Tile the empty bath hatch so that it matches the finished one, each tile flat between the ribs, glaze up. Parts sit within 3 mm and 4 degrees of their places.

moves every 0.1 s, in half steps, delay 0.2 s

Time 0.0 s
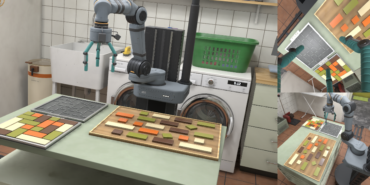C516 R458587636499600500595501469128e498521679

hold
R500494500
R500482500e500482500
R500466500e500464500
R500454500e500456500
R500448500e498458499
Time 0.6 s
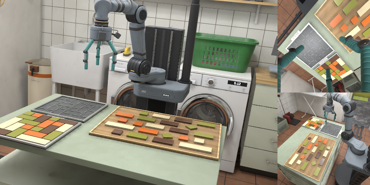C516 R458584636499600500595501469128e498520679

R500452500e498458499
R500460500e500460500
R500464500e500460500
R500474500e502460501
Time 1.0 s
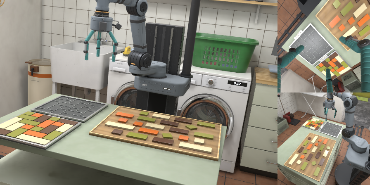C516 R458573636499600500595501469128e498511679

R500488500e502476501
hold
hold
hold
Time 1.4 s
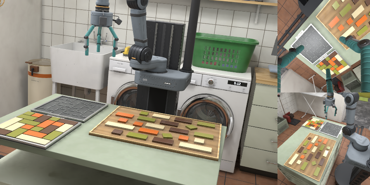C516 R458569636499600500595501469128e498503679

hold
R511506499500498500460
R524516496500496500460
R538524494500494500460
R549532493500492500460
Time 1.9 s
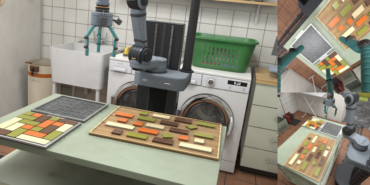C516 R459569636499600500595501470128e499503679

R566542490500488500460
R581552487500486500464
R587556486500484500500
R587556486500484500500
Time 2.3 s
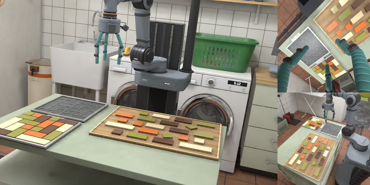C516 R472578633499600500597501477093e509502681

R585554488500484500500
R585554488500484500500
R587556486500486500500
R587556486501486498500
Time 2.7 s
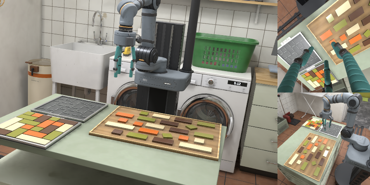C516 R489589631499600500599501488071e515502682

R587556486500484497500
R584556487498484499500
R584556487500484500500
R584554487500484500500
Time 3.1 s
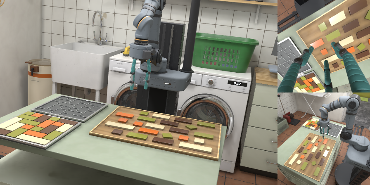C516 R508602628499600500600501499071e522502678

R587556486498486499500
R585556488498486499500
R587558486498484499500
R582558486498484499500
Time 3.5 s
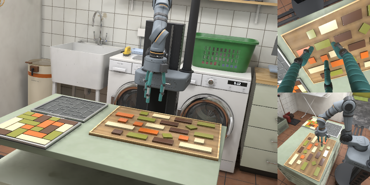C516 R527615625498600501599502511071e530503669

R567550489498488499500
R550538491498490499500
R531526493
R516516495498496499500
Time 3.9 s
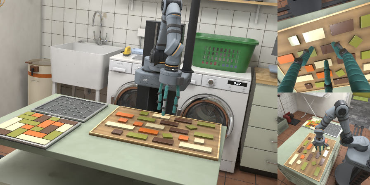C516 R544627622498600501598502522071e540506657

R507508498
hold
hold
hold
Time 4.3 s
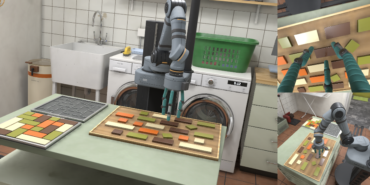C516 R549631621498600500597501525071e544508653

R499508494500500497500
R500518490
R499520492
R501516496
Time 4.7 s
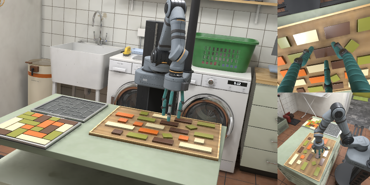C516 R549633620500600500597500525071e544509652

R500512500
R500510500498500499460
R500508500498500499460
R500504500500500500460
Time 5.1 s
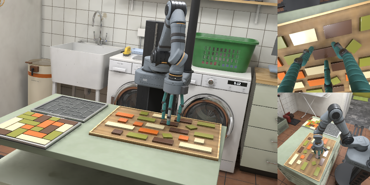C516 R549636619500600500597500525071e544511648

R500500500500500500460
R500500500500500500460
R500500500500500500490
R500498500500500500490
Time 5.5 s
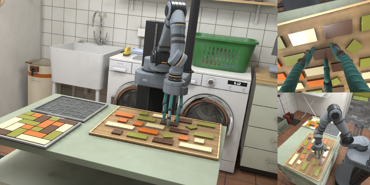C516 R549637619500600499597500525059e544511647

R494484501500500500490
R486470502
R465466503
R441470504
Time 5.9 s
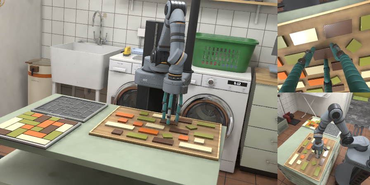C516 R548635619500600499597500525058e544510648

R414478506
R395486507500502500500
R388492507
R387496508
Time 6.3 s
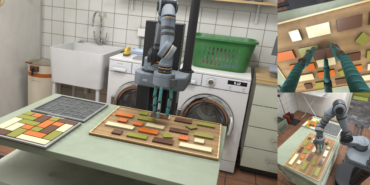C516 R530628621501600499597500525058e530507656

R390498508
R390498508500502503500
R390500508
R387500508
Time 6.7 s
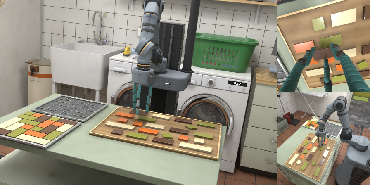C516 R509628622501600499597500525058e518507657

R387500508500502500500
R390500508
R390500508
R388500507
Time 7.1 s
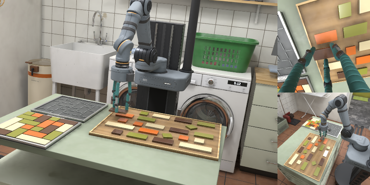C516 R484628624501600500597499523058e503508658

R387500508499502502500
R387500508
R388500507
R390500508
